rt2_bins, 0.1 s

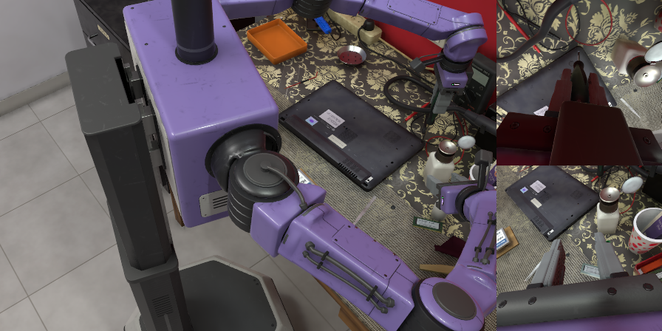R 511 -168 178, 20 79 -58, 97 -24 0, 42. L 643 49 159, -1 -1 -100, -38 -93 1, 23. Base. Camera -107 -685 1096, 21 59 -78, 94 -34 -1

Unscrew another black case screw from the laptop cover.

0 128 128 128 128 128 128 141 127 127 128 128 128 87 254 128 128 128
